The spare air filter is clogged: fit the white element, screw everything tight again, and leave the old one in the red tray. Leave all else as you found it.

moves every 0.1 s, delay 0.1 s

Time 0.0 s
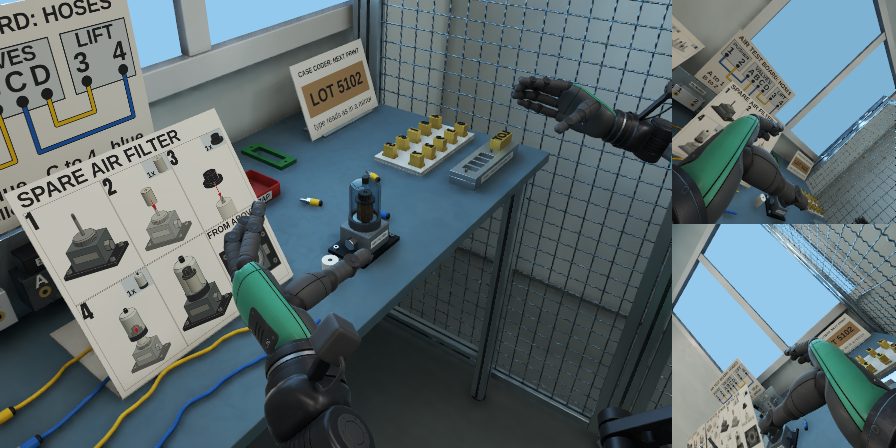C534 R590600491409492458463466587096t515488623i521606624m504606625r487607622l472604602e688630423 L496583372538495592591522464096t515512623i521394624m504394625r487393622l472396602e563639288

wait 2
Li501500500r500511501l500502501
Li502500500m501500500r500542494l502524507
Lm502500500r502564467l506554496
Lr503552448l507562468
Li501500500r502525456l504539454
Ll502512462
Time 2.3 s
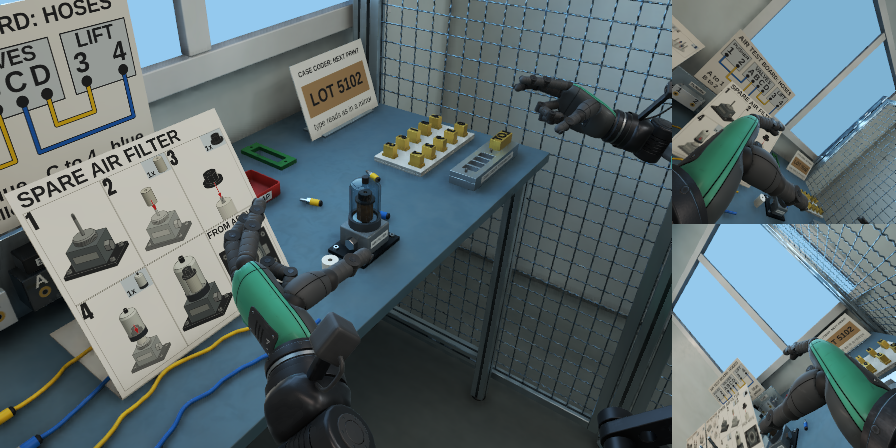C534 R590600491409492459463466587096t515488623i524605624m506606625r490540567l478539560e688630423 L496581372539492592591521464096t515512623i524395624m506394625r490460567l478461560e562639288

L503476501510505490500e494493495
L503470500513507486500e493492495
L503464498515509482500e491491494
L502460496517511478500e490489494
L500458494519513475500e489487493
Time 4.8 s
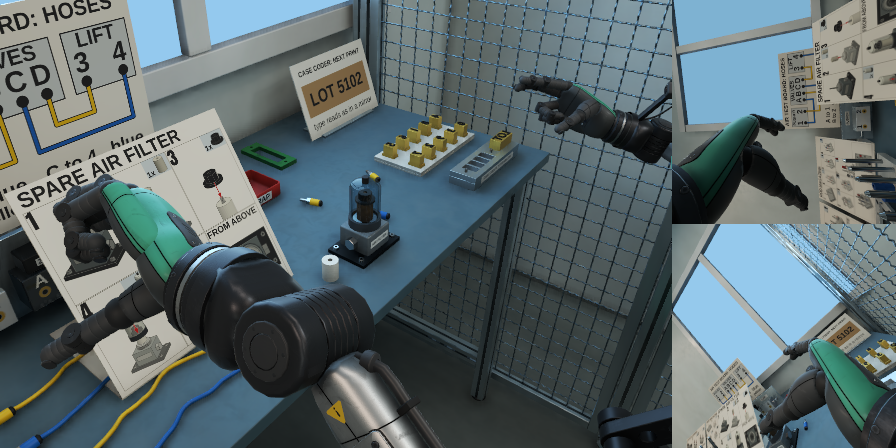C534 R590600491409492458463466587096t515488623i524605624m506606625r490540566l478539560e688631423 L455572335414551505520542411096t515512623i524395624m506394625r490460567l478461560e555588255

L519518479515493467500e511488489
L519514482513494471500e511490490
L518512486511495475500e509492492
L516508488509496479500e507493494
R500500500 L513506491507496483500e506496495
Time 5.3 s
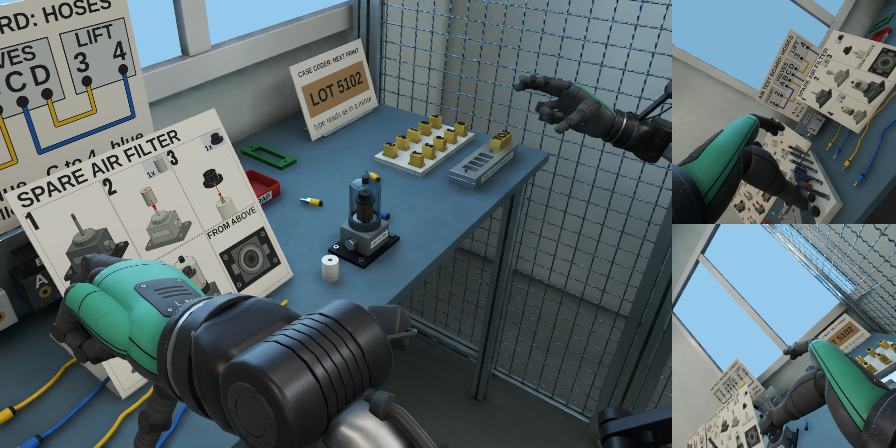C534 R590600491409492458463466587096t515488623i524605624m506606625r490540566l478539560e688630423 L466582326450585515552543426096t515512623i524395624m506394625r490460567l478461560e560583250

L510503494505497488500e505497496
L506502497503499493500
L503500499
hold
hold
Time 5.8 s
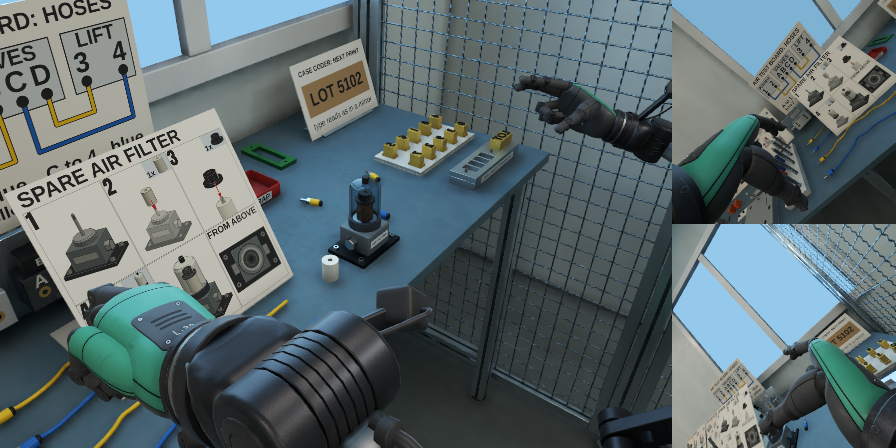C534 R590600491409492458463466587096t515488623i524605624m506606625r490540566l478539560e688630423 L470583324462591519560540431096t515512623i524395624m506394625r490460567l478461560e562582249

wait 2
R497499500
R491499499501499500500
R484498497502498500500
R477498496503497501500
R470496494504497501500
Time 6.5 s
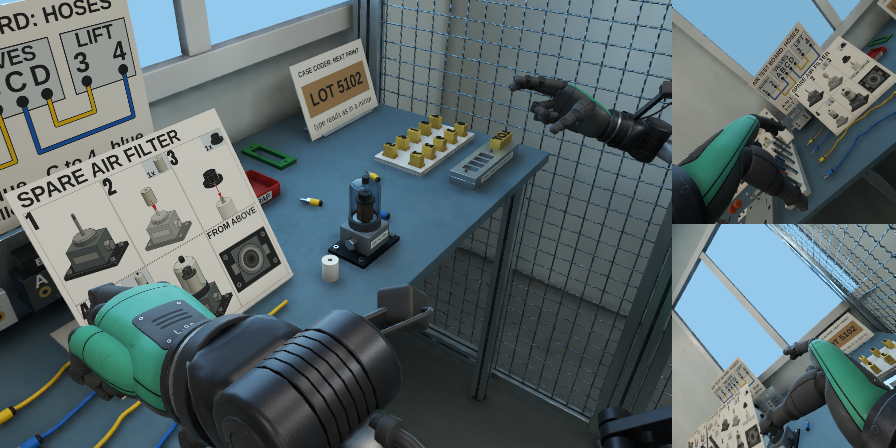C534 R586599490410492457462465585096t515488623i524605624m506606625r490540566l478539560e687632426 L470583324462591519560540431096t515512623i524395624m506394625r490460567l478461560e562582249

R463494492506497500500
R458492488507496500500
R454490484509495501500
R450487479511495501500
R446483474513496501500
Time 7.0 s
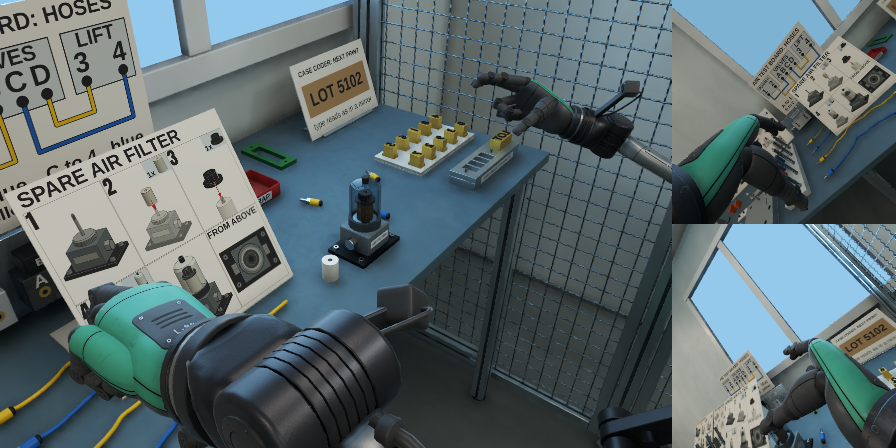C534 R565596483414496449456454577096t515488623i524605624m506606625r490540566l478539560e677635441 L470583324462591519560540431096t515512623i524395624m506394625r490460567l478461560e562582249

R444480468515495501500
R443478460517495502500
R445478454518493503500e461495542
R452481450517492503500e459496535
R460486449513490502500e459497527
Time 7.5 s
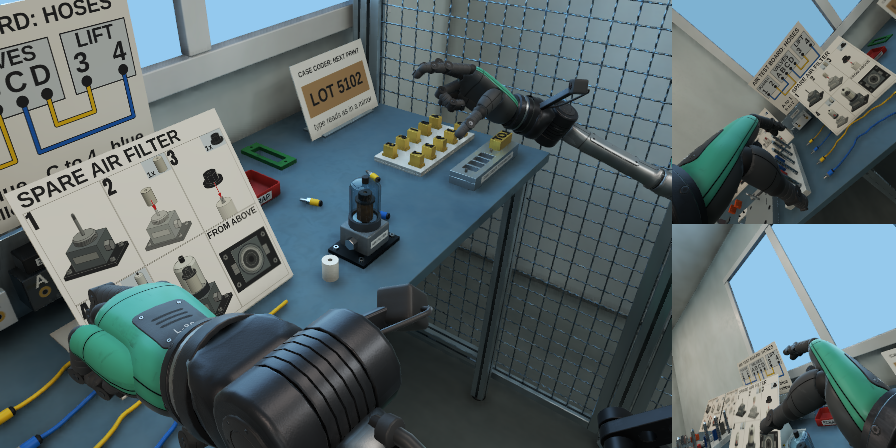C534 R538587464420508440451434556096t515488623i524605624m506606625r490540566l478539560e659634462 L470583324462591519560540431096t515512623i524395624m506394625r490460567l478461560e562582249

R468491448510487501500e461499518
R473495447506484500500e459503511
R477497445504482498500e457505506
R480499442504480496500e455506503
R482499439505479495500e453503501
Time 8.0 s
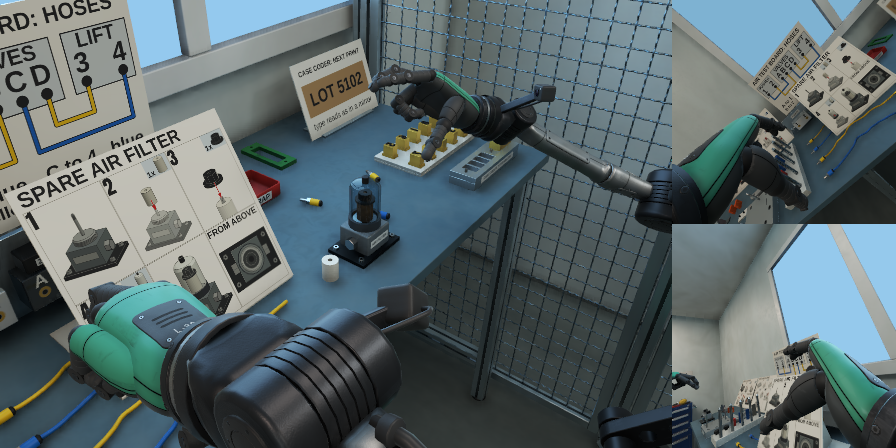C534 R523584436438517423439427533096t515488623i524605624m506606625r490540566l478539560e638635467 L470583324462591519560540431096t515512623i524395624m506394625r490460567l478461560e562582249

R485500436507479494500e452500500
R488500434509479494500e451496500
R492502434511480493500e451491500
R495503435514481492500e452486499
R497506438517483492500
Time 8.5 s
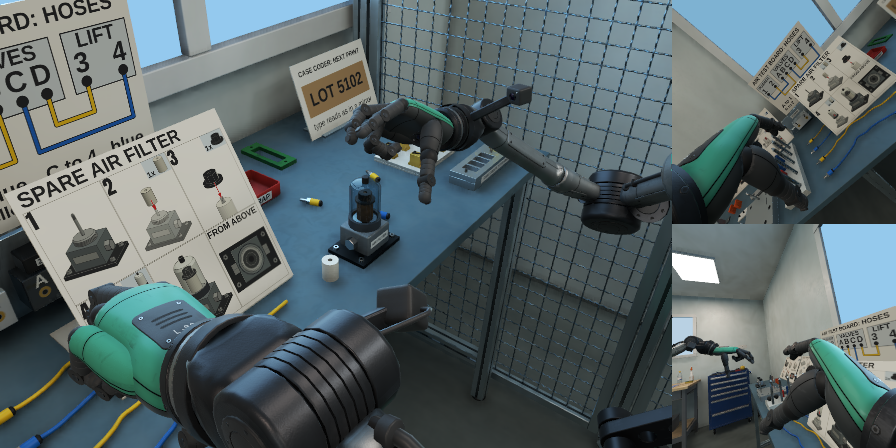C534 R519585406469531410427431501096t515488623i524605624m506606625r490540566l478539560e618634467 L470583324462591519560540431096t515512623i524395624m506394625r490460567l478461560e562583250

R499508442519485492500
R501512447521487492500
R502514453522490492500e460472498
R502516460523493493500e464469498
R501518468524496494500e467467497
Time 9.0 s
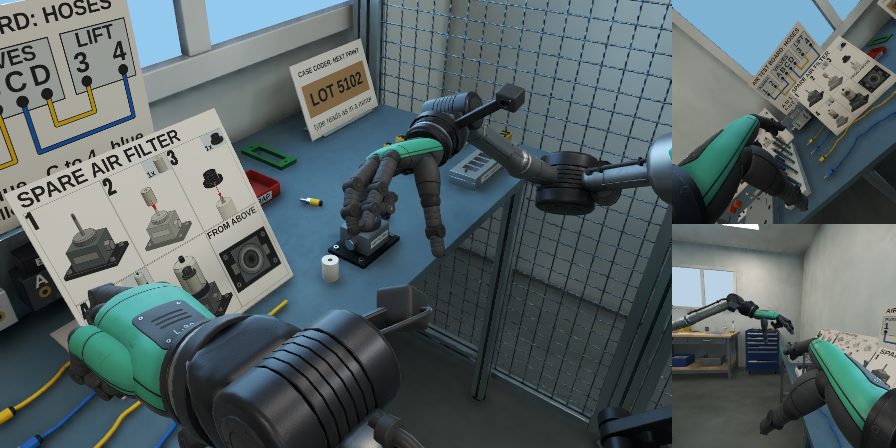C534 R520592376499565424424450459096t515488623i524605624m506606625r490540566l478539560e592619465 L470583324462591519560540431096t515512623i524395624m506394625r490460567l478461560e562583250

R501518475525498495500e470465496
R499518482524500496500e474465495
R497516488523502497500e478465494
R496515494523503498500e481466494
R495513499522504499500e484468495
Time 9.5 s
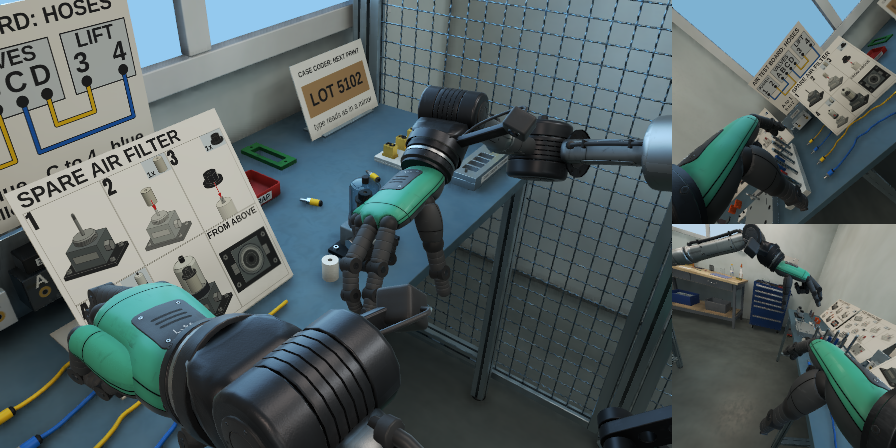C534 R520602367506590457422477442096t515488623i524605624m506606625r490540566l478539560e580602462 L470583324462591519560540431096t515512623i524395624m506394625r490460567l478461560e562582249

R494511503520506500500e487471495
R493508506517506501500e490473496
R494505507515506502500e492475495
R494504509514506502500e494479496
R494502508512505502500e495481496
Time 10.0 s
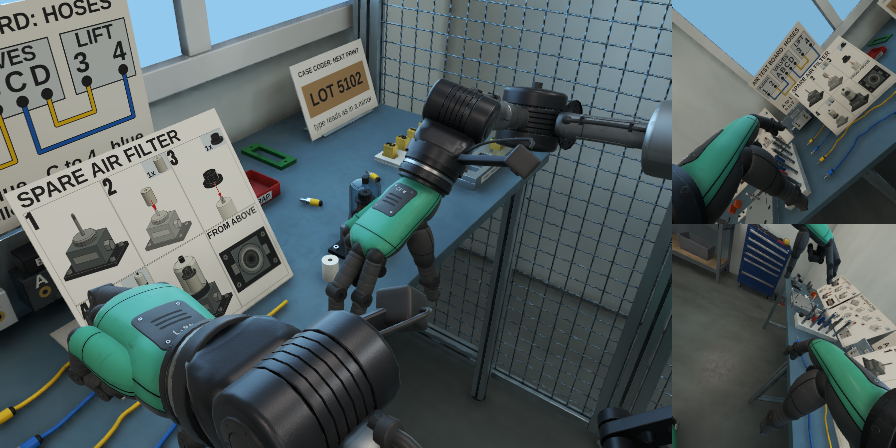C534 R516607371503599487417495445096t515488623i524605624m506606625r490540566l478539560e575589460 L470583324462591519560540431096t515512623i524395624m506394625r490460567l478461560e562582249

R495502507509504501500e497485497
R496501505507503501500e498489498
R498500504504502501500
hold
R500499501501501500500
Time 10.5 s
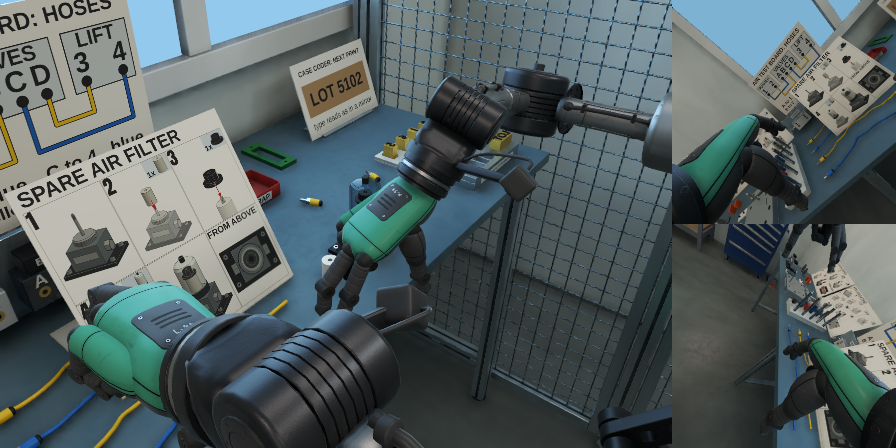C534 R514608374500600500414500449096t515488623i524605624m506606625r490540566l478539560e574584459 L470583324462591519560540431096t515512623i524395624m506394625r490460567l478461560e562582249

hold
hold
hold
B501497499
B504490496
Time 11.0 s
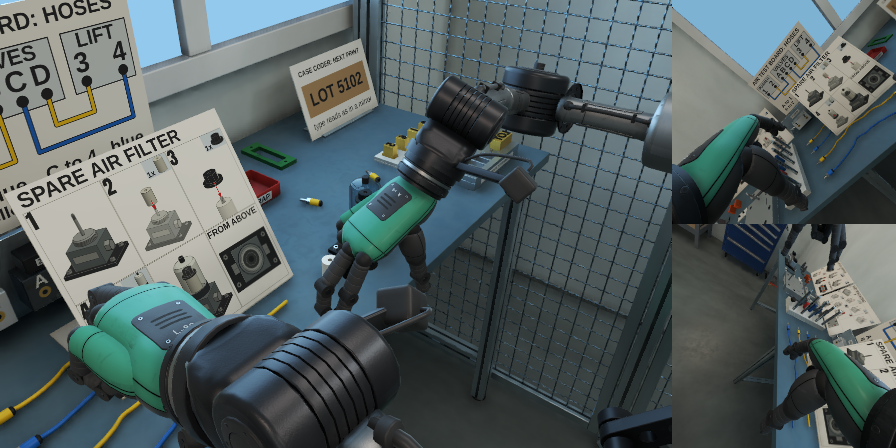C534 R514608374500600500413500450096t515488623i524605624m506606625r490540566l478539560e573584459 L470583324462591519560540431096t515512623i524395624m506394625r490460567l478461560e562582250

B509478492
B514467487
B519456483
B522448479
B524441477
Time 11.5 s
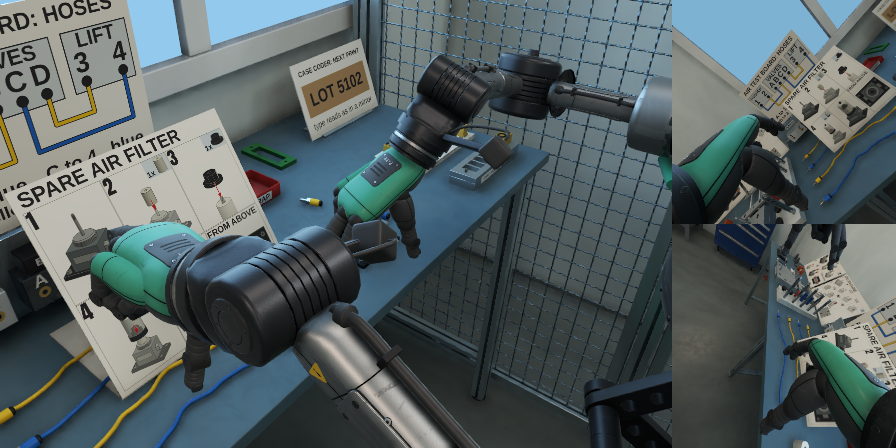C534 R512608399500600501411501454096t515488623i524605624m506606625r490540566l478539560e575584480 L465583351463591521557540428096t515512623i524395624m506394625r490460567l478461560e554582272

B525437476
L501499500500499500500 B526436476
B525437476
B524440477
B522446479
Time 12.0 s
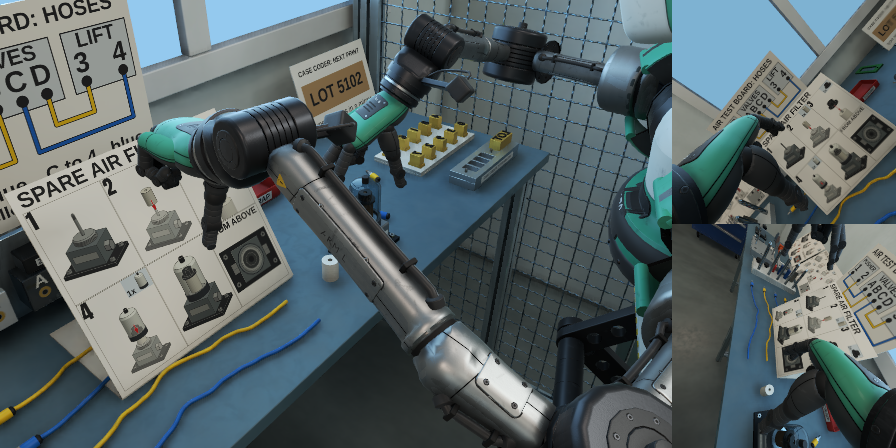C534 R512608443500600500408500462096t515488623i524605624m506606625r490540566l478539560e582584518 L461583399465591524551539424096t515512623i524395624m506394625r490460567l478461560e543582313

B519455482
B515465486
B510476491
B505488495
hold
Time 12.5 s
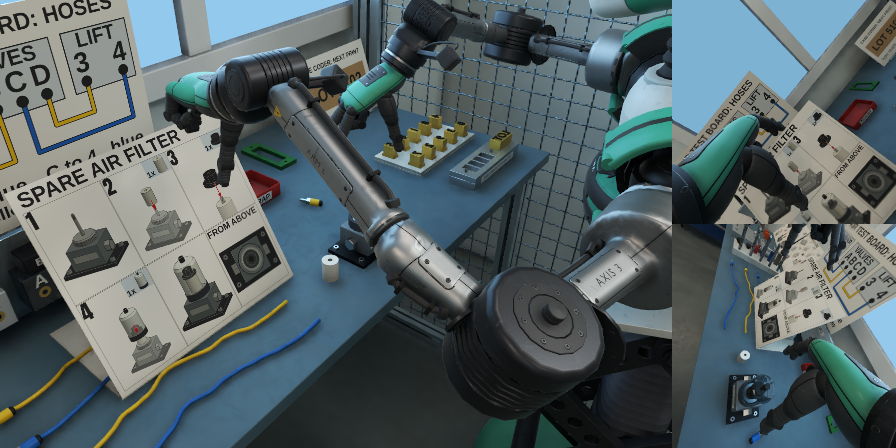C534 R513608466500600500406500466096t515488623i524605624m506606625r490540566l478539560e586584537 L460583424466591525548539421096t515512623i524395624m506394625r490460567l478461560e538582334

hold
hold
hold
hold
hold
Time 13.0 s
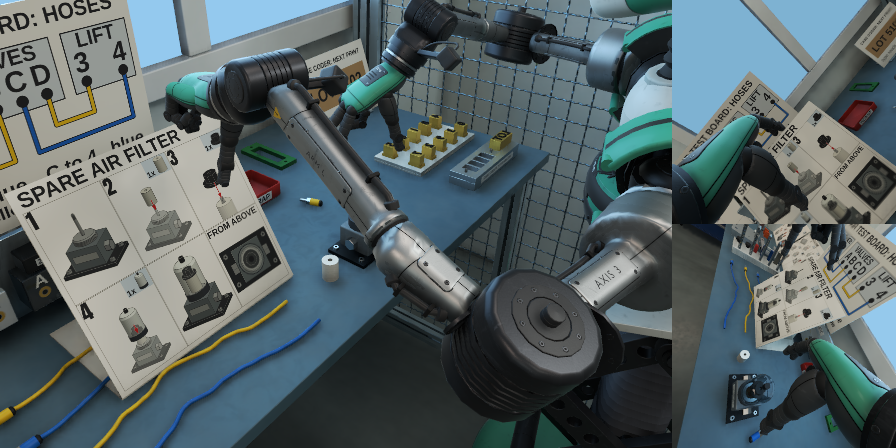C534 R513608465500600500406500466096t515488623i524605624m506606625r490540566l478539560e586584537 L460583424466591525548540422096t515512623i524395624m506394625r490460567l478461560e538582334

hold
hold
hold
hold
R501508500t500504501i500497501m500496500
R501517500t500507502i500494502r500500499l501500499
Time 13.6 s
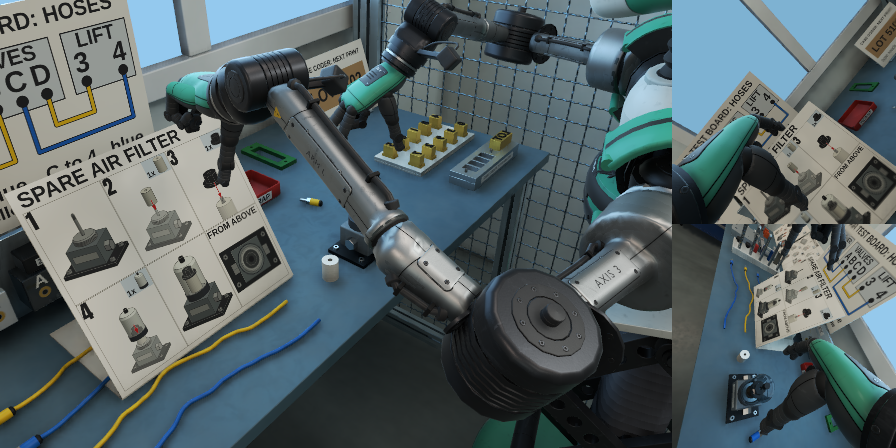C534 R513608465500600500406500466096t515488623i524605624m506606625r490540566l478539560e586584537 L460583423466591525548540422096t515512623i524395624m506394625r490460567l478461560e538582334

R501524499t500501500i500495501m500498500l501500500
R501524499t500504500i500492500m500495500
R501526499t500505500i500492499m500490500
R501525500t500509500i500496499m500488500
R501522500t500512500i500493500m500488500
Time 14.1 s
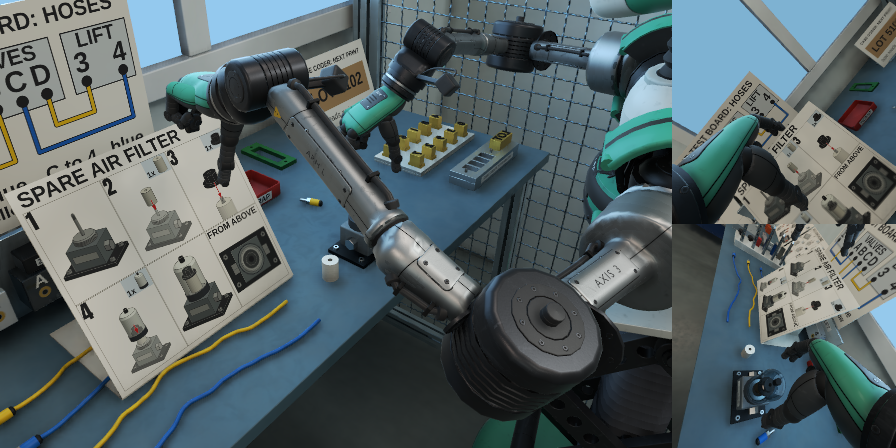C534 R514620464500600500406501466084t515496624i524594625m506596625r490540566l479539559e588591538 L460583423466591525548540422096t515512623i524395624m506394625r490460567l478461560e538582334

R501517500t500512500i500489500m500488500
R501510500t500513500i500487500m500488500
R501504500t500512500i500488500m501488500
Rt500511500i500489500m501489500
Rt500502500i500499500m500499500
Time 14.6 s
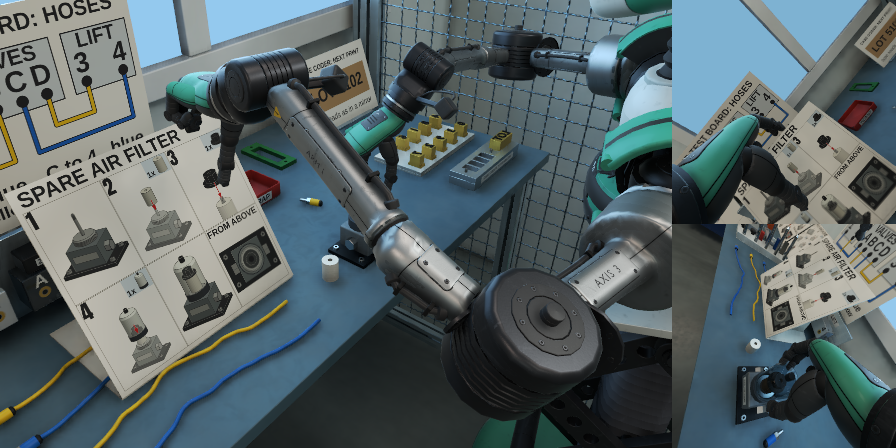C534 R514626464500600500406500466051t515514624i524580625m506580626r490540566l479539559e589593539 L460583423466591525548540422096t515512623i524395624m506394625r490460567l478461560e538582334

R501500500t500507499i499496499m500495498r500500499l500500499
Rt501519497i499491499m499490497r500500497l500500497
Rt502529493i499485497m500485495
R501500500500498500500t502527494i499485498r500500497
R501500500500494500500t502529492i498481497m500481495r500500497l501501498
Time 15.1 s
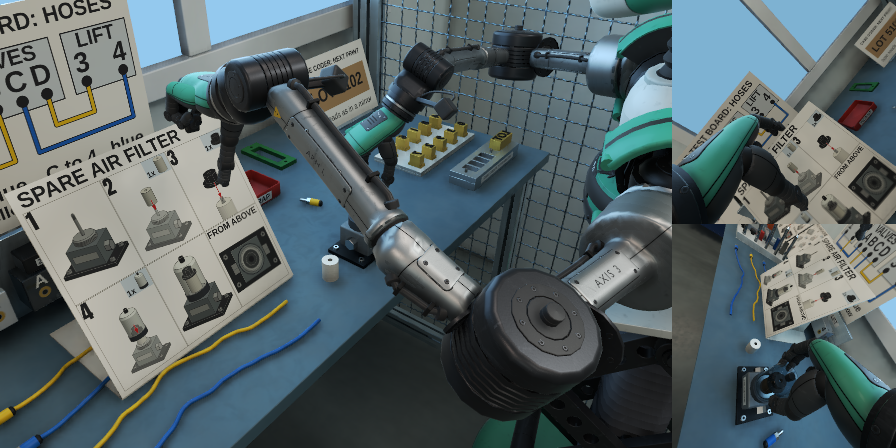C534 R514626464500600500406500465046t516518624i524578625m506578625r490540563l479539557e589593539 L460583423466591525548540422096t515512623i524395624m506394625r490460567l478461560e538582334

R501500500500489500500l501501498
R501500500500484500500r500500497l501501498
R501500500500478500500t498529492r500501497l500500498
R502500499500473500500e501500501
R502500499501468499500t494530492m500484496r500501497l500500498
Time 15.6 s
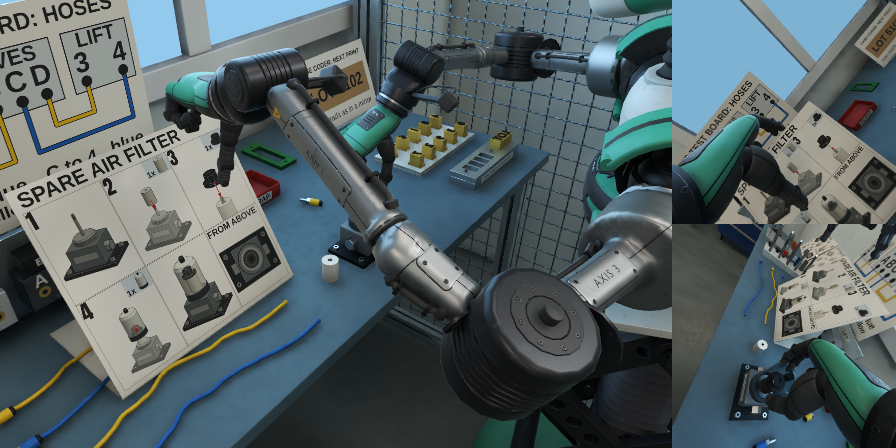C534 R513626465500600500420500440045t520517624i523578625m505577625r490540559l479540553e590594540 L460583423466591525548540422096t515512623i524395624m506394625r490460567l478461560e538582334

R502500500501463499500
R502501500501458499500
R501501501501455500500m501483495r500501499l500501499
R500501502501453499500
R499501502501452499500t501530492i499484497
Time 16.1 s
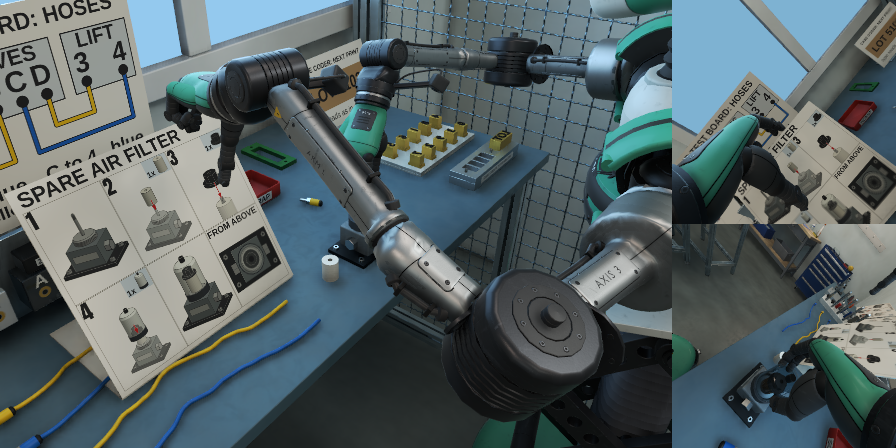C534 R514626464500600500479500402045t513517624i524577626m506578625r490541557l478541552e584596533 L461583423466591525548540422096t515512623i524395624m506394625r490460567l478461560e538582334

R499501502501451499500t502529492r499501499l500501499
R499501502502451499500
R499501502502451499500e473482460
R499501502502452499500e475474459
R499501502502462500500e482475467
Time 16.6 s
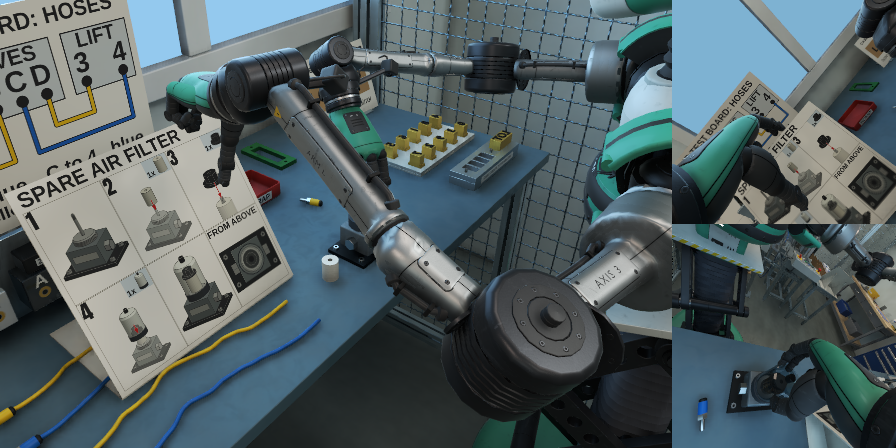C534 R514626464500600499559499419045t513517624i524577625m507578625r490542556l478542551e571590515 L461583423466591525548540422096t515512623i524395624m506394625r490460567l478461560e538582334

R500501502502479500500
hold
R500501502t503530492r500501500
hold
R500500501500500500500
Rt505530492
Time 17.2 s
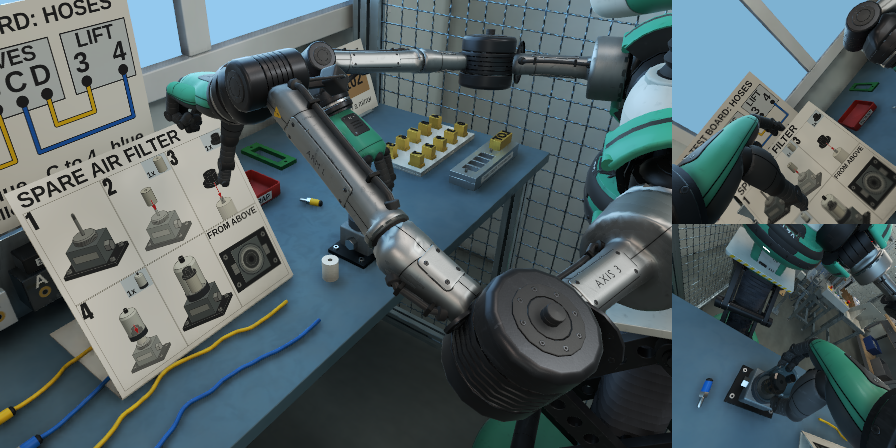C534 R514626464500600500572500431045t512517624i524576625m507578625r490543556l478542551e568587510 L461583423466591525548540422096t515512623i524395624m506394625r490460567l478461560e538582334

hold
hold
R500500500500500500500
Rt506530492
hold
hold
